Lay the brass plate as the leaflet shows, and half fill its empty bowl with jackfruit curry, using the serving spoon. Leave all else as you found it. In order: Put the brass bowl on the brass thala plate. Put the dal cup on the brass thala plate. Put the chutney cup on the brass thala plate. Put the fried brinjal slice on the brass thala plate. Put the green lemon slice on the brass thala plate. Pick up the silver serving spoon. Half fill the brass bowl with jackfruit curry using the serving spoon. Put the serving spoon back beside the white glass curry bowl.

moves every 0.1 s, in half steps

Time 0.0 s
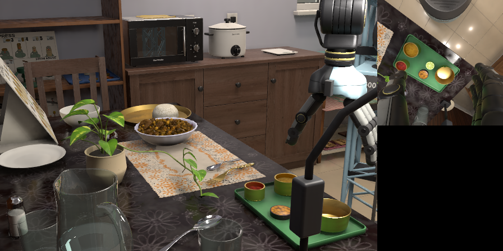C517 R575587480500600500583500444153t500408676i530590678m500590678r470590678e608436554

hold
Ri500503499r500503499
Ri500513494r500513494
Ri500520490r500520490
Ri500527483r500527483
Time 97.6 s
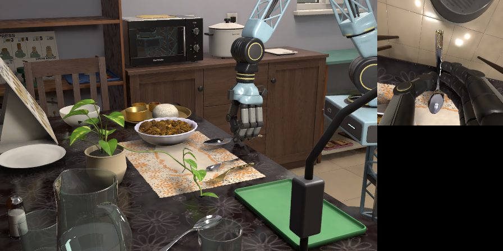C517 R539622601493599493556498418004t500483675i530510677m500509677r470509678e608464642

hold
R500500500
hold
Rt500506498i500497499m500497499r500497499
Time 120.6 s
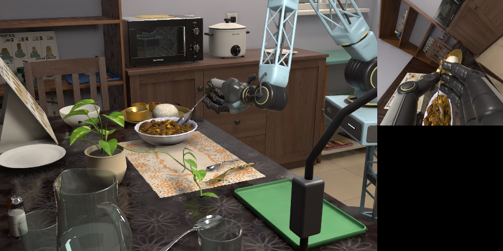C517 R515595631437513577543588521000t500490675i530510677m500509677r470508677e583480616

R493542493482500521500
R490542493482500521500
R489540489483498520500
R486534489485498518500
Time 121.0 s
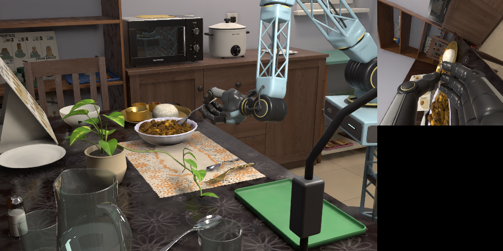C517 R513604630435512575529595509000t500490675i530510677m500509677r470508677e575487615

R487526490485500518500
R491516494485500518500
R497508497485498518500
R504498504485498518500
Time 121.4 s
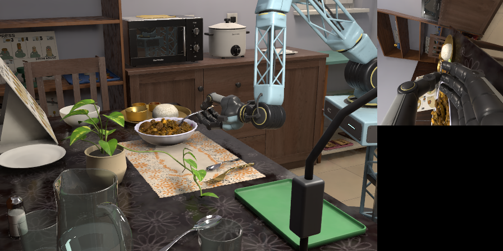C517 R511608628433512574515599499000t500490675i530510677m500509677r470509678e571491613

R509488508486500517500t500524487i500489496r500482491
R510472515487500516500e517478520
R510458518490500513500e528466525
R507458521e534466522
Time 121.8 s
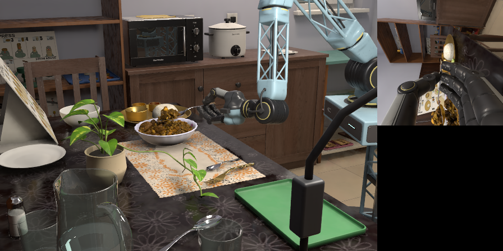C517 R513603631432511572505599490000t500490675i530510677m500509677r470509678e575487617

R502468521
R486482531
R478494534
R501500499
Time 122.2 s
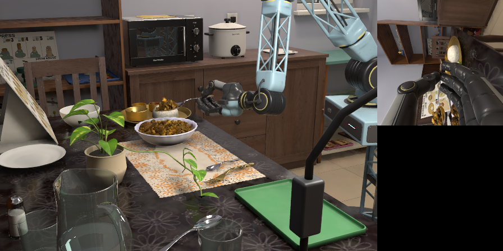C517 R510598637432511573504599489000t500490675i530510677m500509677r470508677e579483621

R529500462
R511498486
R476500530
R489500517499502501500
